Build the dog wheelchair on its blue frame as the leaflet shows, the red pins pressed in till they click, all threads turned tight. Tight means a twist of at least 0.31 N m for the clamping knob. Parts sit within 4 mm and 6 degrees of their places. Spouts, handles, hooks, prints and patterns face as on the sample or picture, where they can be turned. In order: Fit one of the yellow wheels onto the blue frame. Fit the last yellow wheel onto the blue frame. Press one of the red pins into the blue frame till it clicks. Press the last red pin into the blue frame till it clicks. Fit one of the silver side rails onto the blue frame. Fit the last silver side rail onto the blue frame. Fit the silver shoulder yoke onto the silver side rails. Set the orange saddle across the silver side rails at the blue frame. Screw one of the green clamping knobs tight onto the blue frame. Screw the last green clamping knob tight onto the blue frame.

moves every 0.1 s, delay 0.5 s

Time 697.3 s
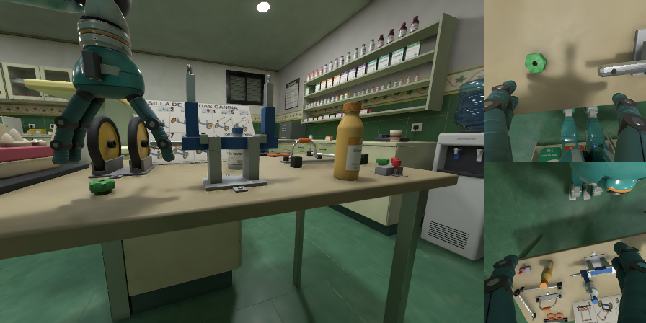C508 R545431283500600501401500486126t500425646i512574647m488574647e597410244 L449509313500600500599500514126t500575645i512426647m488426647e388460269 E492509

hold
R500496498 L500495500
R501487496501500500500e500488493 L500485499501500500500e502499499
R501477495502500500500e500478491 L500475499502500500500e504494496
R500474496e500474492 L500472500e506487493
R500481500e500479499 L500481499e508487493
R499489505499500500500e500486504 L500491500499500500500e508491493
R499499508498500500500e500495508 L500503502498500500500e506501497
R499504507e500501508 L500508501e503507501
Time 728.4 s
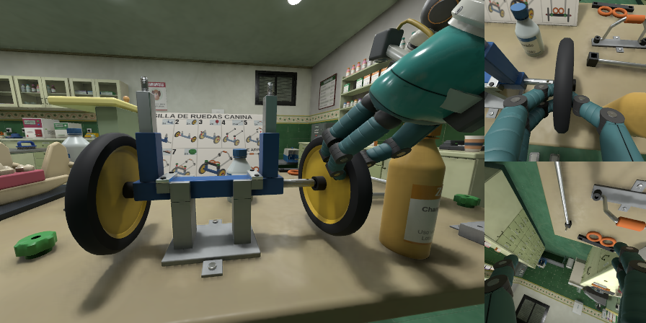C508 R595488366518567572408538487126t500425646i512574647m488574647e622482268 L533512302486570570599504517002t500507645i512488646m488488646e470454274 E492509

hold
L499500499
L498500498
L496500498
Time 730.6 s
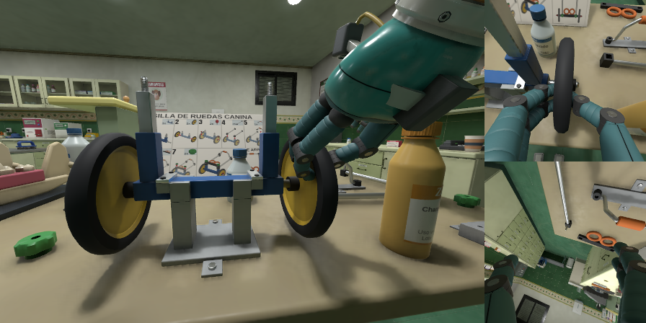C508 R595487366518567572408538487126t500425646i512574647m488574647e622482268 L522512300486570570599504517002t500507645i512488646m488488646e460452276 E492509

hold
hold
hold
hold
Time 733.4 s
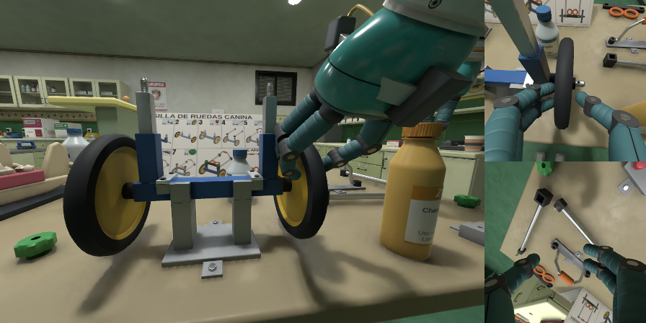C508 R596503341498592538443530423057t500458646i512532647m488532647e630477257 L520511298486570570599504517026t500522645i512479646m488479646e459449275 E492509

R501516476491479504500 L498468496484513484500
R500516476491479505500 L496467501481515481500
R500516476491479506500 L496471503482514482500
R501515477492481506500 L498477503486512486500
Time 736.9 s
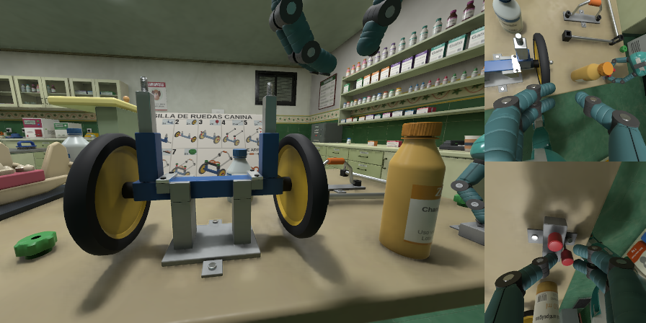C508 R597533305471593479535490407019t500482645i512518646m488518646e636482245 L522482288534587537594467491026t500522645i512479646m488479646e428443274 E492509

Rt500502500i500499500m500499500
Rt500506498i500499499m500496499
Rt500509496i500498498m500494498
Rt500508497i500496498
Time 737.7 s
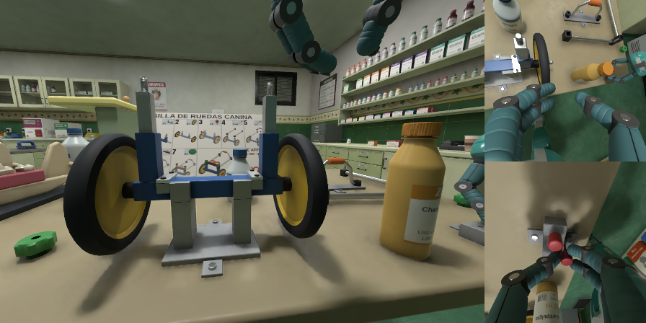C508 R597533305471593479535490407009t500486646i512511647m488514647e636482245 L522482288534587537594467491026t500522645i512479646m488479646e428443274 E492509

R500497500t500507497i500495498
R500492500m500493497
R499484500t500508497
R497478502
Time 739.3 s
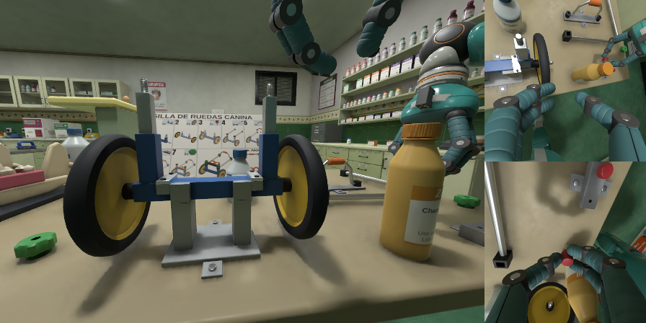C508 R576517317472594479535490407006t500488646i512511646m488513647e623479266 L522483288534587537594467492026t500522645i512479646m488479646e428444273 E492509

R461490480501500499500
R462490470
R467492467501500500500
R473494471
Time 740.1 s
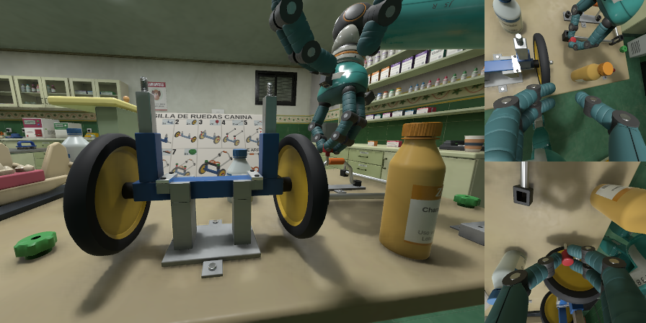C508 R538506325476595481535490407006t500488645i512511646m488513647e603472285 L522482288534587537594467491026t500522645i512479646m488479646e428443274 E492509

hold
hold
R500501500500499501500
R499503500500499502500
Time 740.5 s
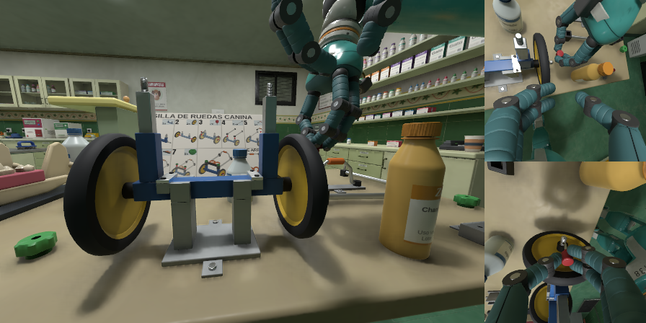C508 R527504314477596482535491407006t500488645i512511646m488513647e601470286 L522482288534587537594467491026t500522645i512479646m488479646e428443274 E492509

R497507500500499503500
R497510500500499504500
R497511499501499504500
R497509500501499503500
R498505500
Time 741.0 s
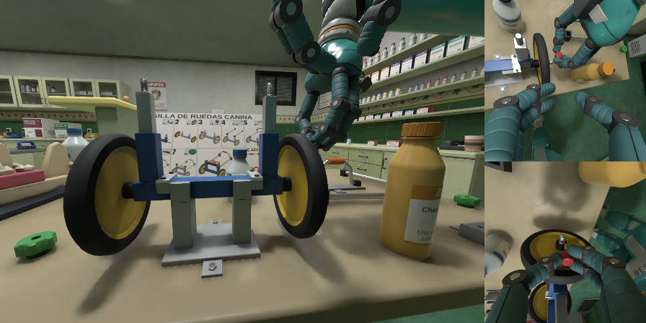C508 R527504313477596482535491407006t500488645i512511646m488513647e601471286 L522482288534587537594467491026t500522645i512479646m488479646e428443274 E492509

hold
hold
R499501499
R498503499500501500500
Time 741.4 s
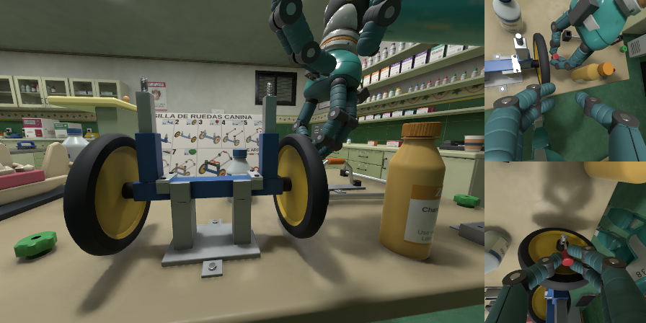C508 R525507313472594482537493407006t500488645i512511646m488513647e603473285 L522482288534587537594467491026t500522645i512479646m488479646e428443274 E492509

R498504499
R498503500
R499504500
R500505500
hold
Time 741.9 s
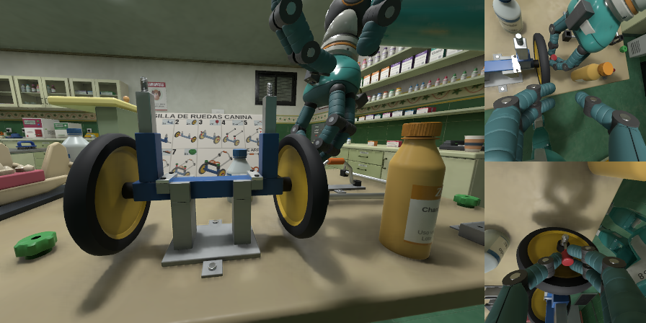C508 R525509312471594482538494408006t500488645i512511646m488513647e603474285 L522482288534587537594467491026t500522645i512479646m488479646e428443274 E492509

R500501500
hold
hold
Rt500516493i500488495m500486494
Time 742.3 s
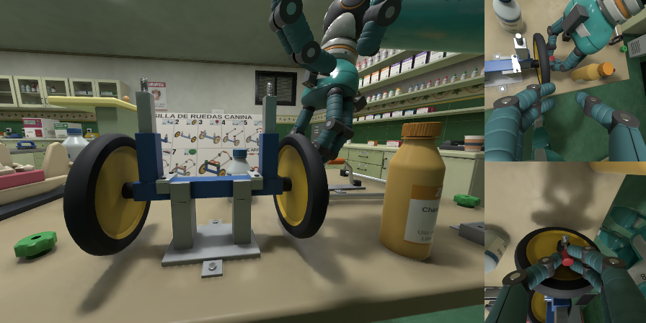C508 R524510312471594482537494407006t500488645i512511646m488513647e603475285 L522482288534587537594467491026t500522645i512479646m488479646e428443274 E492509

R500501501t500525486i500480491m500478490
R499501501t500530482i500477488m500474487
R499502501500500499500
R499503501
R498504500500500498500
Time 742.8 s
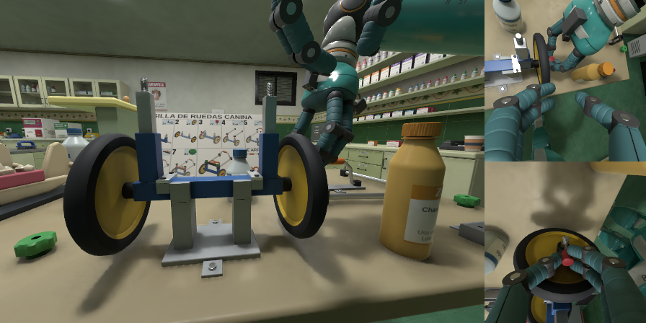C508 R524511312471594482537494407006t500488645i512511646m488513647e603476285 L522482288534587537594467491026t500522645i512479646m488479646e428443274 E492509

R498504500
R499504500501500498500
R499505500
R499506500500500499500
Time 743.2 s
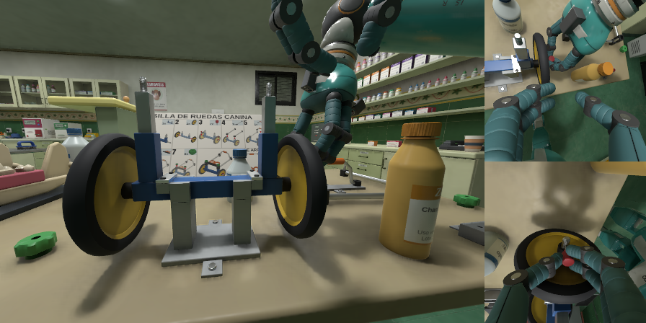C508 R524512313472594482537494407003t500490645i512509646m488512646e602476285 L522482288534587537594467491026t500522645i512479646m488479646e428443274 E492509

R499507500
R499508500
R500508500
R500509500
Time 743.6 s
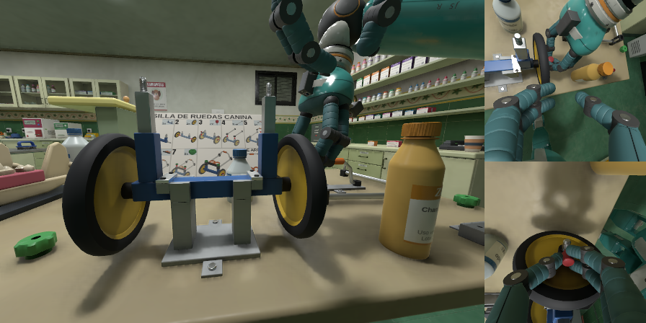C508 R524513313474595483537493407003t500490645i512509646m488512646e602476286 L522482288534587537594467491026t500522645i512479646m488479646e428443274 E492509

hold
hold
R499507499
R499505499
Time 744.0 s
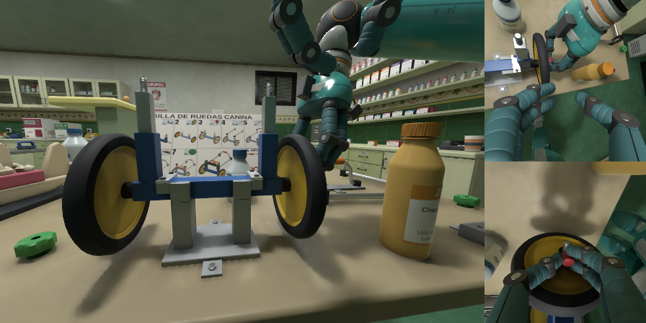C508 R523515313475595483536493407003t500490645i512509645m488512646e601476286 L522483288534587537594467491026t500522645i512479646m488479646e428444274 E492509

R499502500
R499501500
R499501500
hold
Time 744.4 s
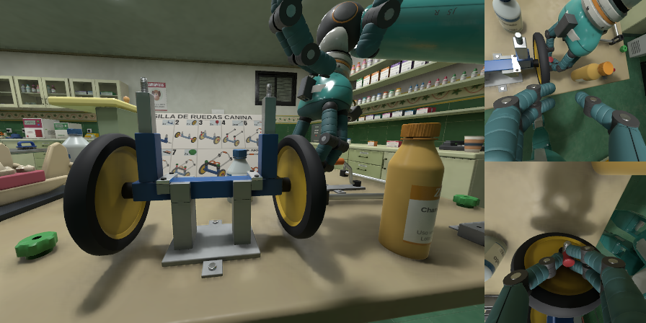C508 R523515313474595483536493407003t500490644i512509645m488512646e601477286 L522483288534587537594467492026t500522645i512479646m488479646e428444274 E492509

hold
hold
hold
Rt500525485i500481491m500479490 L496497496
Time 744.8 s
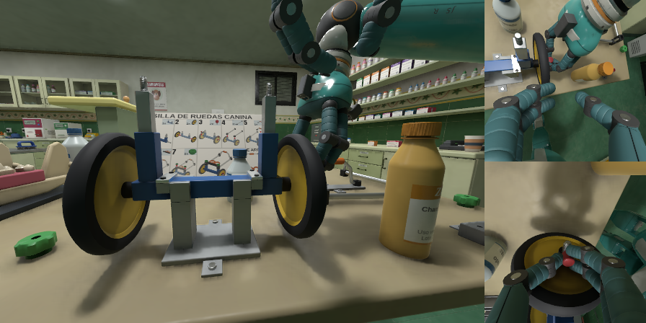C508 R523514313475595483536493407003t500490644i512509645m488512646e601476286 L522482288534587537594467491026t500522645i512479646m488479646e428444274 E492509

Rt500511495i500492497m500491497 L491493491
Rt500499500i500501500m500501500 L482487482
R499501500t500498500i500502500m500502500 L474481474
Rt500497500i500502500m500502500 L469476468
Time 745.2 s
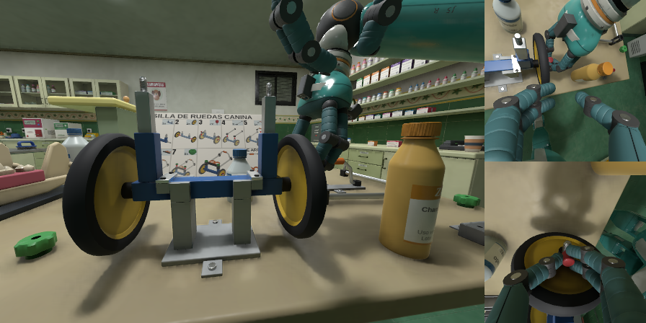C508 R523514313475595483536493407003t500490644i512509645m488512646e601476286 L522482288534587537594467491026t500522645i512479646m488479646e428443274 E492509

R500501500t500497500i500503500m500503500 L466474464
R501497500t500488500i500511500m500510500 L465473463
R502492501t500483500i500521500m500519499 L464473463
R504485503m500515499 L464472463
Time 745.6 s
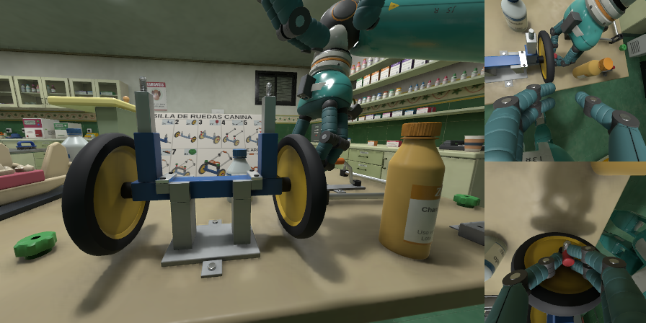C508 R523514313475595483536493407006t500489645i512511646m488514647e601476286 L516478282534586537594467491026t500522645i512479646m488479646e424441272 E492509

R508480506i500510501m500508500 L465472462e470485471
R515484512t500496501 L465473462
R523493518 L465473463
R532505525499500501500m500499500 L469476468
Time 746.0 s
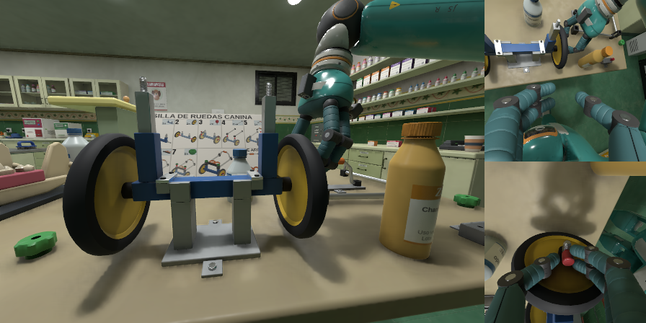C508 R524513313475595483537493407020t500481645i512517646m488520647e601476286 L502467267534586538594467491026t500522645i512479646m488479646e413435264 E492509

R538514529 L474480473
R543518525 L482486481
R545517516500500501500 L490491488
R548515505 L496496495
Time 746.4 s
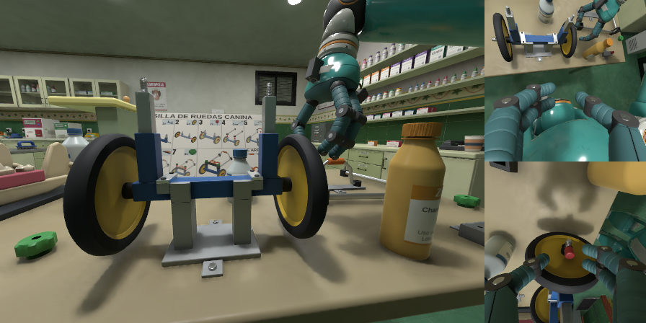C508 R529507317475595483536493407044t500469645i512531647m488531647e602473286 L486455250534586538594467491026t500522645i512479646m488479646e400429252 E492509

R550513496
R551512489499500500500 L500500500
R552512484
R552511482499500501500
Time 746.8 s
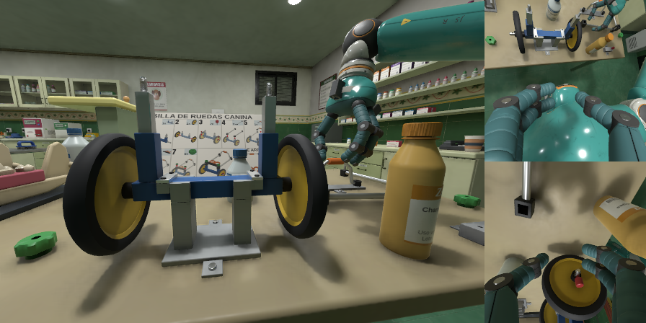C508 R545512327474595482537492407045t500469646i512531647m488530646e606475283 L477448240534586538594467491026t500522645i512479646m488479646e392427243 E492509

R552511482
R553511483
R551511484499501500500
R545510485
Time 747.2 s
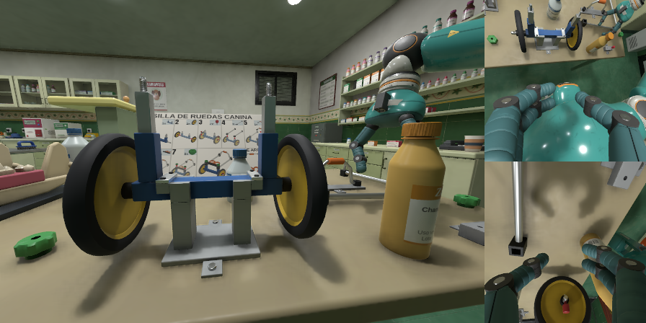C508 R567518325473594481537492407045t500469646i512531647m488530646e617475273 L476447239534587537594467491026t500522645i512479646m488479646e392427242 E492509

R537508487499500501500
R526505492
R516504495
R507502498
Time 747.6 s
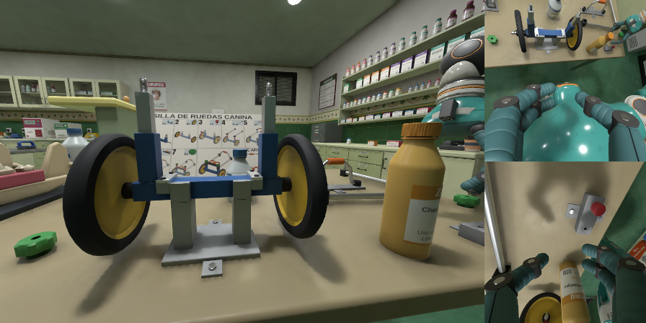C508 R590523317472594480537492407045t500469646i512531647m488530646e628472259 L476447239534587537594467491026t500522645i512479646m488479646e392427242 E492509

hold
R500500500
hold
R500501500t500505500i500496500m500496500
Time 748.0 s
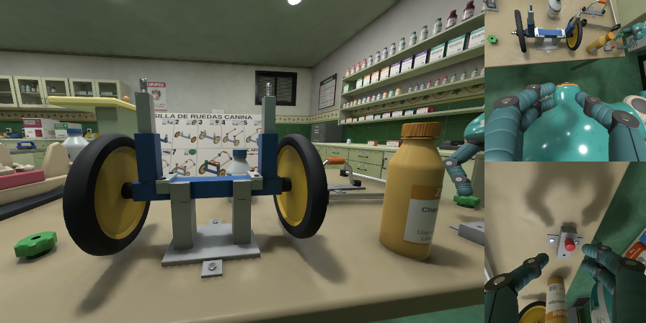C508 R604526313470593479537491407045t500469646i512531647m488530646e632469251 L476447239534587537594467491026t500522645i512479646m488479646e392427242 E492509

R499504499t500506500i500495500m500495500
R497508498t500506500i500495500m500495500
R496512497t500506500i500495500m500495500
R496514497t500506500i500495500m500495500
R497512497t500506500i500495500m500495500
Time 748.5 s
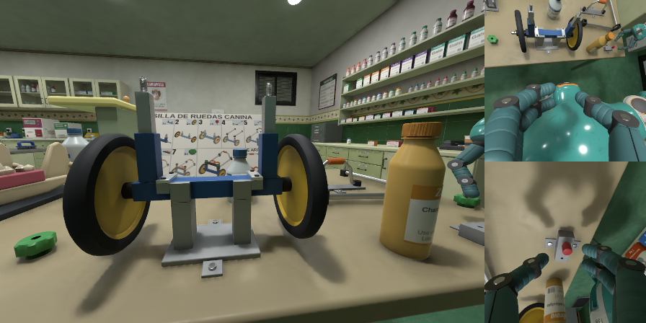C508 R605526312471593479536491407044t500469646i512530647m488530646e633469250 L476447239533587537594467491026t500522645i512479646m488479646e392427242 E492509

R498509498t500506500i500495500m500495500
Rt500506500i500495500m500495500
R499501500t500506500i500495500m500495500
R499500500t500506500i500495500m500495500
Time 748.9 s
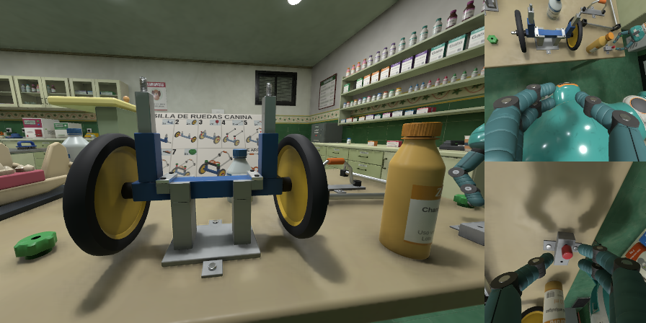C508 R604529311471593479536491407033t500475646i512525647m488525646e633469250 L476447239533587537594467491026t500522645i512479646m488479646e392427242 E492509

Rt500506500i500495500m500495500
Rt500506500i500495500m500495500
Rt500501499i500495500m500498500
Rt500503499i500499500
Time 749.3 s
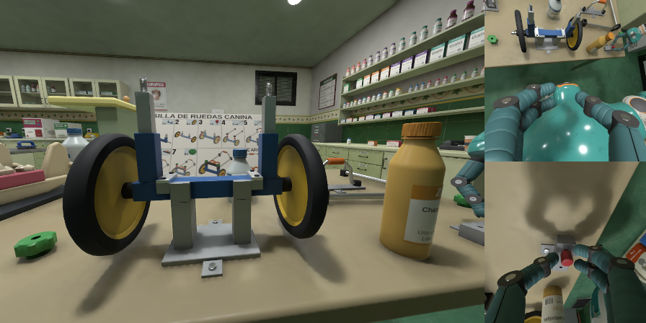C508 R604533310471593479536491407020t500483646i512520647m488519646e633470249 L476447239533587537594467491026t500522645i512479646m488479646e392427242 E492509

Rt500506497i500497498m500497498
Rt500510496i500495498m500494498
Rt500511495i500493497m500493497
Rt500510496
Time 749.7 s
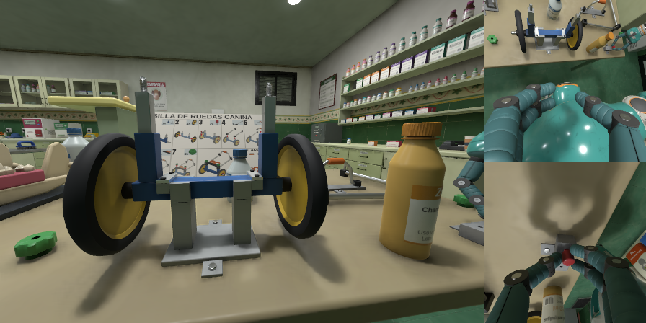C508 R603533310471593479537491407009t500488647i512514647m488515647e633470249 L476447239534587537594467491026t500522645i512479646m488479646e392427242 E492509

hold
R500499500m500493498
R500496500
R500491500
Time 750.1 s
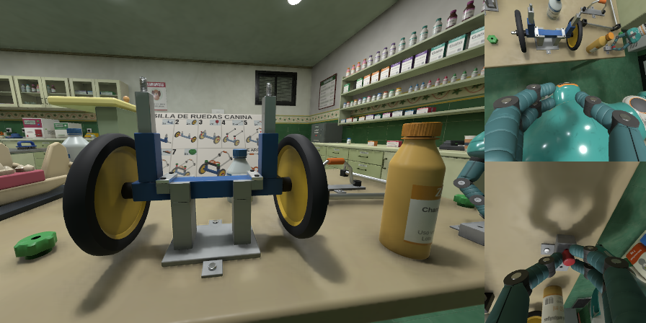C508 R603533310471593479536491407008t500489646i512514647m488515647e633470249 L476447239533587537594467491026t500522645i512479646m488479646e392427242 E492509

R499483500
R497475500501498500500
R490469503503493500500
R480466507505488500500e495494509
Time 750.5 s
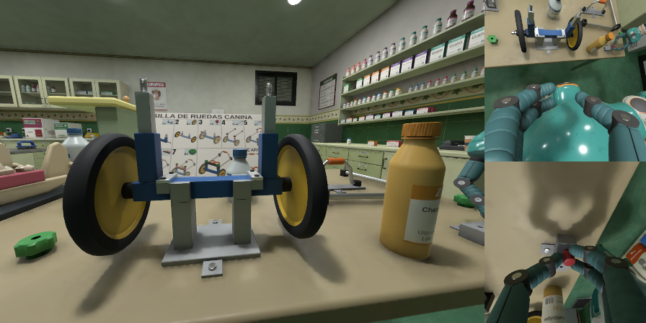C508 R603533310471593479537491407007t500490645i512513646m488514646e633470249 L476447239533587537594467491026t500522645i512479646m488479646e392427242 E492509

R469464512507482500500e491496517
R462462514509477500500e488500523
R459461515510475500500
R458462515510474500500
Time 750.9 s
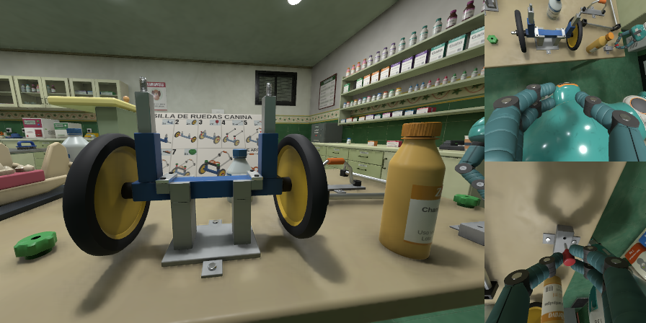C508 R602524311471594480539492408007t500490645i512513646m488514647e633468249 L476447239533587537594467491026t500522645i512479646m488479646e392427242 E492509

R457462515509474500500e476490532
R456463514508474499500e474476527
R455467512508474499500e472473525
R452474509508474499500e471479524
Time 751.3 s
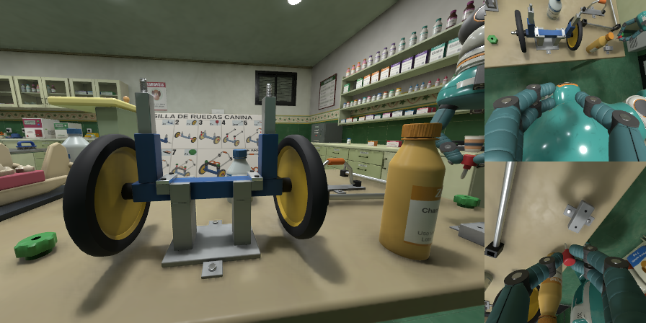C508 R589509316477596483563502422007t500490645i512513646m488514647e629467255 L476447239533587537594467491026t500522645i512479646m488479646e392427242 E492509

R449481505508474499500e470480522
R446488503507474498500e469479519
R443493499507473498500e467482519
R441499497506473497500
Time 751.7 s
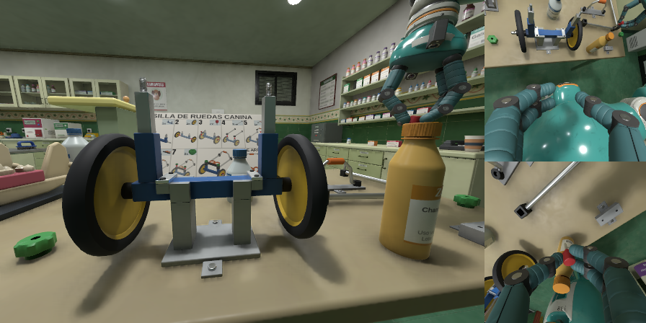C508 R570492322484598488588509453007t500490645i512513646m488514647e620462269 L476447239533587537594467492026t500522645i512479646m488479646e392427242 E492509

R441500496505474497500
R441500497505474497500e456488518
R441500496505473497500e453485514
R440500496504473496500e449490513
